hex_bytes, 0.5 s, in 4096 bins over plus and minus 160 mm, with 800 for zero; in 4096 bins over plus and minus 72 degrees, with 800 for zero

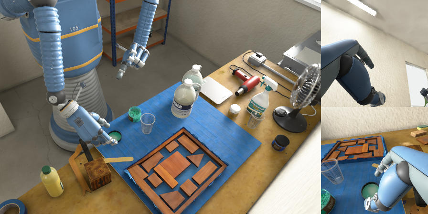R -145 1025 732, 54 79 29, 46 0 -89, 56, tips 27 18 198, 26 131 200, 11 70 119, -18 65 105. L -91 763 931, -30 15 -94, -39 88 26, 65, tips 27 -13 198, 27 -136 200, 11 -70 119, -18 -65 106. Camera 1090, 8 74 67, 99 -11 0

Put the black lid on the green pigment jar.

7FB8098A08008008009FB8028078018007F28008007F67FF80A8007FF801800801800800800936800800800800800800800800800800800800
